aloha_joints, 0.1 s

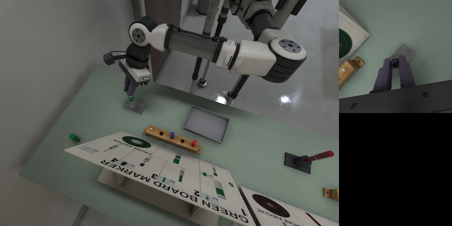R joints -35 98 85 113 -79 -78 123, 744 -204 120, 38 -16 -91, -39 -92 0, 14. Torso joints 628. Camera 974 95 644, -39 -22 -89, -52 86 2
[-0.614, 1.707, 1.489, 1.968, -1.377, -1.353, 2.140, 0.13, 0.628]

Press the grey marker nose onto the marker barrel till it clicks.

[-0.612, 1.704, 1.493, 1.966, -1.380, -1.356, 2.142, 0.26, 0.628]
